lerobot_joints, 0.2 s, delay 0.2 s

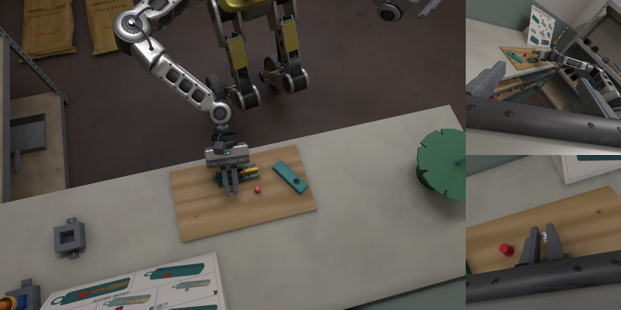R joints 98 64 -113 98 -151 45 82, 612 -386 52, 83 -20 -52, -23 -97 0, 11. L joints 37 30 19 129 -82 88 16, 376 174 291, 43 -89 -13, -81 -45 39, 110. Torso joints 236. Camera 788 -470 869, -31 14 -94, 38 92 2
{"right_j1.pos": 97.7, "right_j2.pos": 63.8, "right_j3.pos": -113.1, "right_j4.pos": 98.3, "right_j5.pos": -150.9, "right_j6.pos": 45.0, "right_j7.pos": 82.3, "right_grip.pos": 10, "left_j1.pos": 37.2, "left_j2.pos": 30.4, "left_j3.pos": 18.8, "left_j4.pos": 129.2, "left_j5.pos": -81.7, "left_j6.pos": 87.7, "left_j7.pos": 16.2, "left_grip.pos": 100, "t1.pos": 235.8}

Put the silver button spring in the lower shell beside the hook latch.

{"right_j1.pos": 100.1, "right_j2.pos": 73.5, "right_j3.pos": -113.3, "right_j4.pos": 108.6, "right_j5.pos": -149.0, "right_j6.pos": 39.2, "right_j7.pos": 72.8, "right_grip.pos": 7, "left_j1.pos": 37.2, "left_j2.pos": 30.4, "left_j3.pos": 18.8, "left_j4.pos": 129.2, "left_j5.pos": -81.8, "left_j6.pos": 87.7, "left_j7.pos": 16.3, "left_grip.pos": 100, "t1.pos": 235.7}
